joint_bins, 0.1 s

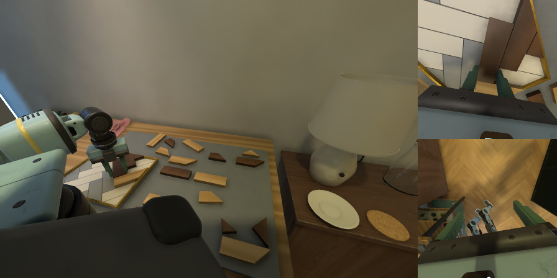R joints 147 96 -93 139 -73 109 -100, 286 -401 148, 1 -1 -100, -57 -82 0, 110. L joints 121 137 -90 122 89 -91 70, 134 611 45, 0 1 -100, 100 -8 0, 38. Torso joints 383. Base. Head 55 32. Camera 174 74 447, 49 69 -53, 82 -57 0

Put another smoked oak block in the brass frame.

128 128 128 128 128 128 128 255 128 128 128 128 128 128 128 65 128 128 128 128 128 128
